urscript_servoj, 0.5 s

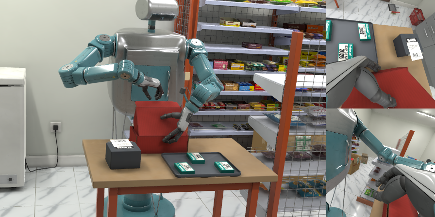R joints 66 40 -61 109 114 -67 -20, 358 -39 1005, -44 26 -86, 11 97 23, 14, tips 15 32 124, 22 61 126, 4 61 125. L joints 66 7 -48 56 73 -80 65, 551 -29 908, -53 -71 -46, -66 0 76, 92, tips 16 5 124, 21 -102 125, 4 -103 125. Torso joints 299. Base. Camera 2354 -548 1462, -93 26 -24, 25 96 7
servoj([1.1606, 0.6917, -1.0635, 1.8948, 1.9812, -1.1697, -0.3569]) # right
rq_move(217) # right
set_thumb([0.015, 0.032, 0.124]) # right
set_index([0.022, 0.061, 0.126]) # right
set_middle([0.004, 0.061, 0.125]) # right
servoj([1.1466, 0.1217, -0.8409, 0.9719, 1.2697, -1.3984, 1.1259]) # left
rq_move(10) # left
set_thumb([0.016, 0.005, 0.124]) # left
set_index([0.021, -0.102, 0.125]) # left
set_middle([0.004, -0.103, 0.125]) # left
set_torso([0.299])
set_base([0.000, 0.000, 0.0000])

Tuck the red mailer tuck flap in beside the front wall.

servoj([1.1295, 0.6705, -1.0799, 1.8436, 1.9350, -1.1484, -0.4091]) # right
rq_move(255) # right
set_thumb([0.015, 0.039, 0.124]) # right
set_index([0.021, 0.050, 0.126]) # right
set_middle([0.004, 0.053, 0.125]) # right
servoj([1.1433, 0.1238, -0.8422, 0.9792, 1.2658, -1.3947, 1.1279]) # left
rq_move(14) # left
set_thumb([0.013, 0.003, 0.124]) # left
set_index([0.021, -0.102, 0.126]) # left
set_middle([0.004, -0.102, 0.125]) # left
set_base([0.000, 0.000, 0.0001])
